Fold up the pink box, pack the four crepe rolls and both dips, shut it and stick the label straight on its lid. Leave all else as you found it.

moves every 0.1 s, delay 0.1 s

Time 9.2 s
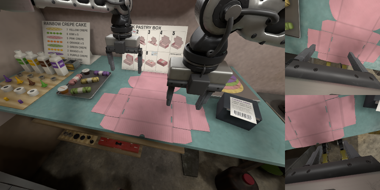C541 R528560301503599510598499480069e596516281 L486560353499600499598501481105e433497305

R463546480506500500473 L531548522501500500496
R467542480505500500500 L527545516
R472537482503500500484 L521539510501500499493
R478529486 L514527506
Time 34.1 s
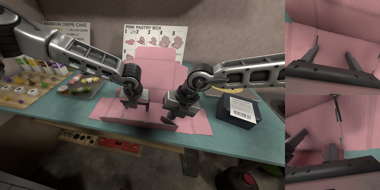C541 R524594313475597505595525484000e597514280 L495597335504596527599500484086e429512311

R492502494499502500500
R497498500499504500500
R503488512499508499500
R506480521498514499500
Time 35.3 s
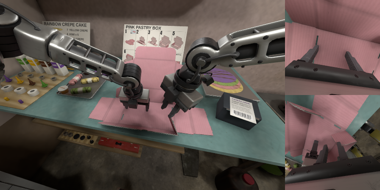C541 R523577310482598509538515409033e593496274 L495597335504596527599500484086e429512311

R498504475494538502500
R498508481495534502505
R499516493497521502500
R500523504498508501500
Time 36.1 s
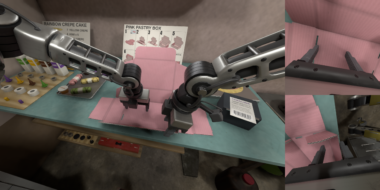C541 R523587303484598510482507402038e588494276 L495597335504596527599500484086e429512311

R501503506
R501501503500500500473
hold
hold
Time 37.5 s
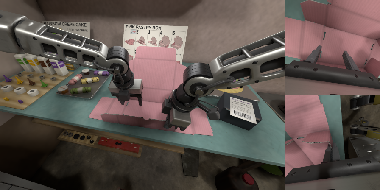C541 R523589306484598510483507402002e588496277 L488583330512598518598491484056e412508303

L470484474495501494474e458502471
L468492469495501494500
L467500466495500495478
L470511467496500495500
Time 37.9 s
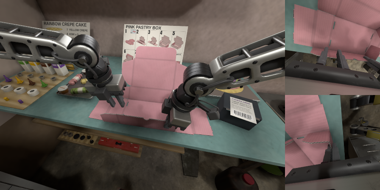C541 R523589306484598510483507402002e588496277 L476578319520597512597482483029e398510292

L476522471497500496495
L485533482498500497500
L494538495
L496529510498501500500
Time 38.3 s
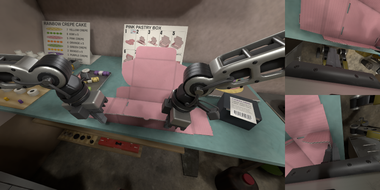C541 R523589306484598510483507402002e588496277 L466589307527596508595475484000e384523280

L496516523497501500500
L500507530495501500500
L507503532494501501500
L517501529494501501500
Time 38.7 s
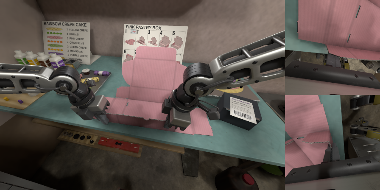C541 R523589306484598510483507402002e588496277 L465595315527596503595474484000e387523284

L524500523495501501500
L529500514
L532500506
L530500498500500500500
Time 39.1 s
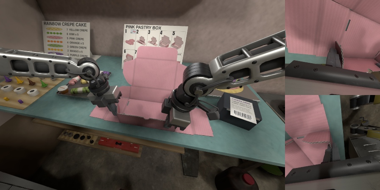C541 R523589306484598510482507402002e588495277 L476595325525597496595474484000e402520299

L526500492
L521500486
L517500483
L511500484
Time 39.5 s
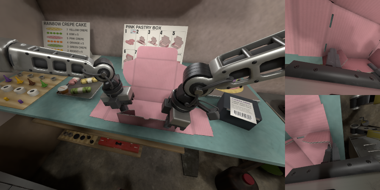C541 R523589306484598510482507402002e588495277 L486595322525597496595475484000e407519303

L507500488500500499500
L503499499500500498500e499498499
L501497510499500496500e497500498
L498494526499500495500
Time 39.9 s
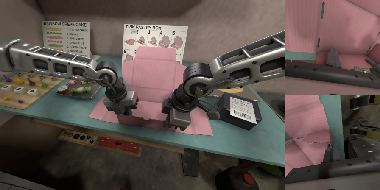C541 R523589306484598510483507402002e588496277 L490595317526596496595473484000e409518304

L494492537498500494500
L488493537498499492500
L481495533498497489500
L466497528497493486500
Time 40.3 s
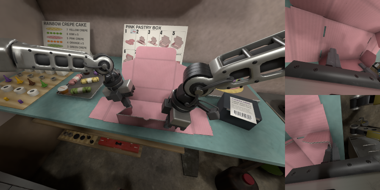C541 R523589306484598510483507402002e588496276 L487592331536593494592464486000e405522302

L453499525496490484500
L450500527496488484500
L456501533495487486500e484511483
L472502541496489490500
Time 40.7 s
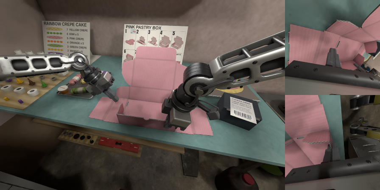C541 R523589306484598510483507402002e588496277 L469590343557582496582443500000e392530292

L489503546497492494500
L504504542498496497500
L513504534
L522504518501499500500
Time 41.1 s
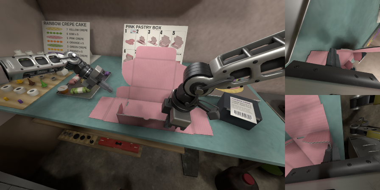C541 R523589306484598510483507402002e588495276 L463591363566575499574434514000e401534300

L526505500
L515503482502499501500
L501500468504499501500e473491479
L499496464514500504500e468486470
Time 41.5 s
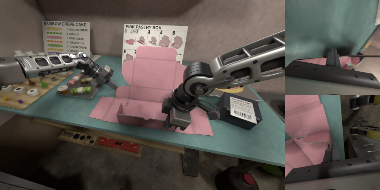C541 R523589306484598510482507402002e588495276 L470593362566575501574434513000e401534300

L504493468524503509500
L512492471524505513500
L519493474517506514500
L525496479508505513500
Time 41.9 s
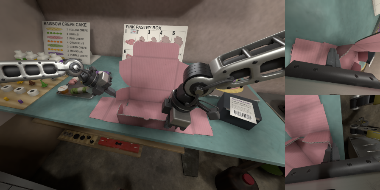C541 R523589306484598510483507402002e588496277 L473590347555580524583446490000e390526289

L529500485501503510500
L530503493
L528505499499501501500
L524506505e523496518
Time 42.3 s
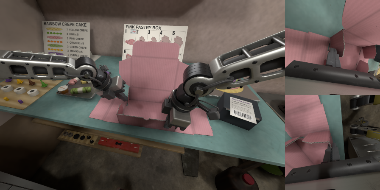C541 R523589306484598510483507402002e588496277 L484589341546585525589456485000e397523296

L521507510499500500500
L516507512
L511506510
L506504504
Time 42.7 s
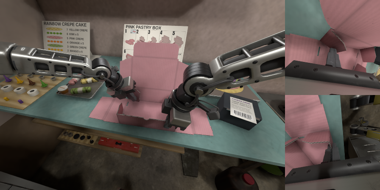C541 R523589306484598510483507402002e588495276 L493592344546586524589456486000e406522303

L501501495499501500500
L494495479498501500500
L489489466497501501500
L487486465497502501500
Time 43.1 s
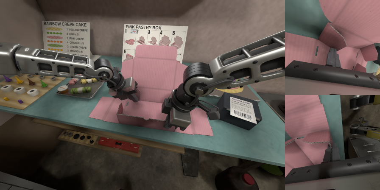C541 R523589306484598510483507402002e588495276 L493592341546586522589456485000e405522302

L485482473496502500500
L479475489494503500500
L473472503492504500500
L465479508491504500500
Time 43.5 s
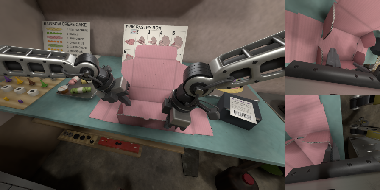C541 R523589306484598510483507402002e588496277 L486584330546587515589456485000e396520294

L458490509491504500500e482505481
L450500510493504499500e482507479
L446507510494504499500
L448513509494503499500
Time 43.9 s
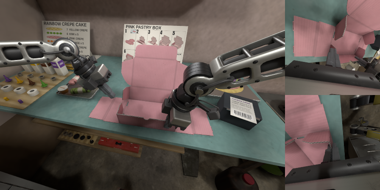C541 R523589306484598510483507402002e588495276 L465578334548588501587453485000e386523283

L456515508495502499500
L475510505
L492504502
hold
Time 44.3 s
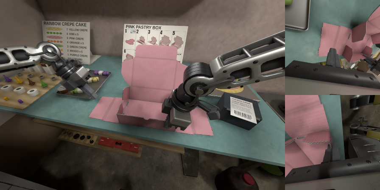C541 R523589306484598510483507402002e588495276 L450583337549587495586450486000e383527280

hold
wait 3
L501500501
hold
hold
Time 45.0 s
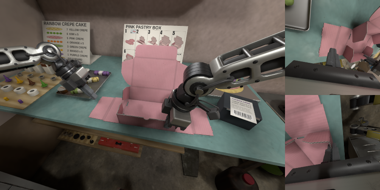C541 R523589306484598510483507402002e588495276 L450583337549587495586451486000e384526280

hold
L486513503499501500500
L473523505498501500500
L476520504498501499500
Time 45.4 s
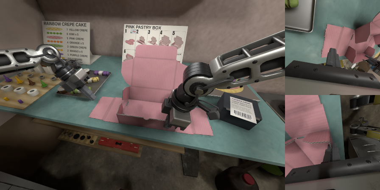C541 R523589306484598510483507402002e588495276 L444588338549587493586451486000e383528279

L487512502
L495506501
hold
hold
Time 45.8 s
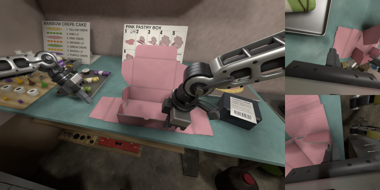C541 R523589306484598510483507402002e588495276 L440591339549587492585450486000e383529279

R501503500500500502500
R502501499500500505500
R503500499501500508500
R503499499501500508500e516503492
R502498499501500507500 L502501500
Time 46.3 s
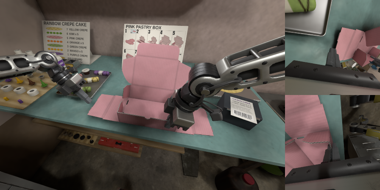C541 R524588306478597511482507402002e592497274 L440591339549587492585450485000e383529279

R502498499501500506500 L503503501
R501498500500500505500 L506506501
L508508500499501500500
R499500500500500500500 L509509500
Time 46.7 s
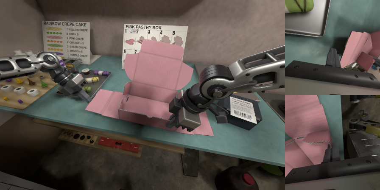C541 R525587305470595512482507402002e597498272 L442592339549587492585450485000e383529280

R499501500500500498500 L508508501
R498503500499500497500 L505505501
R498504500499500495500 L502503500
R497505500499500494500
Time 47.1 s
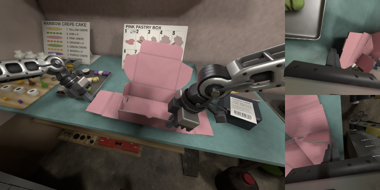C541 R524588305474596512482507402002e593496274 L445596339549587491585450485000e385530283

R497505500499500494500 L500500500
R498506500498500495500 L501498500
R498506500498500496500 L501495500
R499505500 L502489500
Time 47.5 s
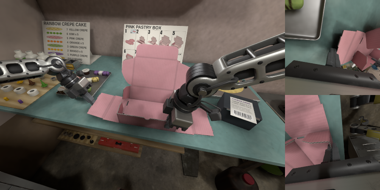C541 R524589306484598510483507402002e587495276 L446595339549587491585450485000e385530283

L505484499e500493499
L508478499
L512474498
L516473498
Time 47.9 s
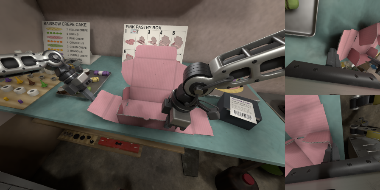C541 R523589306484598510482507402002e587495276 L448587338549587491585450485000e385527282

L520474497501500500500
L523476496504498501500
L524481496508496502514
L520489499510495502508
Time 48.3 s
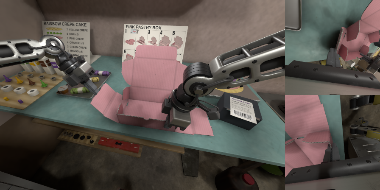C541 R523589306484598510482507402002e587495276 L456577337548587494586451485000e386524283

L515497502511495501517
L514502504511494501500
L516504505511494500527e501495500
L519504505511495500500
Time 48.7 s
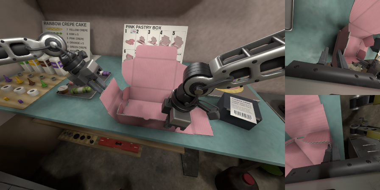C541 R523589306484598510482507402002e587495276 L464574338545588515589457484042e385522282

L521503503511495499525
L523502502509496499500
L524501501507497499503
L523503500506497499500
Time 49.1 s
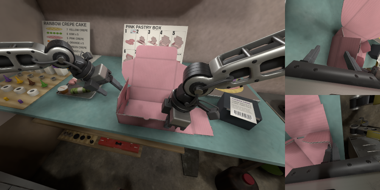C541 R523589306484598510482507402002e587495276 L473576339545584531590458484080e388520285

L521506498506498498500
L517509499505498500500
L512511500503499502490
L506510500502499502500
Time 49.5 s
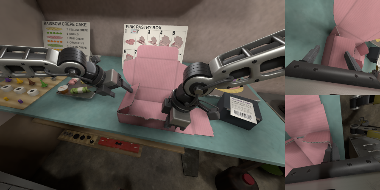C541 R523589306484598510481507402002e587495276 L482578338544581540590459484080e392520290

L501508501
L499506501500500501500
hold
hold
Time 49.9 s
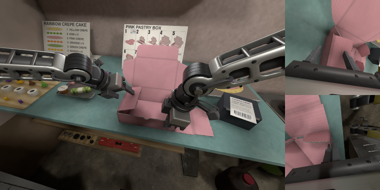C541 R523589306484598510481507402002e587495277 L483580338544580542590460483070e393520291

hold
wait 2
R500503499499499500523
R500497498
R500488498499500500523
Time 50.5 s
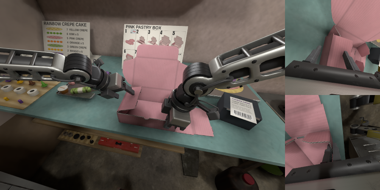C541 R523588305484598510482507402025e587495276 L483579338544580542590459483070e393520291

R500477499500501500500
R502472501500502500505
R511476511498501500500
R520483522497500501515
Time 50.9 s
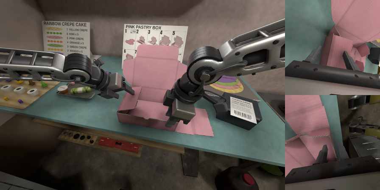C541 R525578307485598509480506402033e591492272 L483580338544580542590459483070e393520291

R524492529
R524498532499500500525e508509501
R522502531500500499500
R519503528501500499535
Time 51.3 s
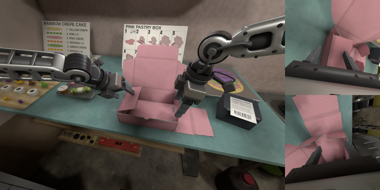C541 R534576319484598507480504402073e596496271 L483580338544580542590460483070e393520291

R512503519
R505502509501500500500
R501501503
hold
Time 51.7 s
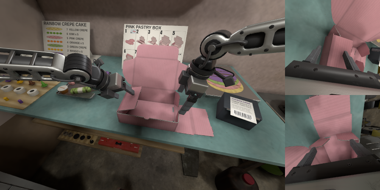C541 R539577325484598508480505402108e596499273 L483580338544580542590460483070e393520291

hold
R500501500
hold
hold
R500500499
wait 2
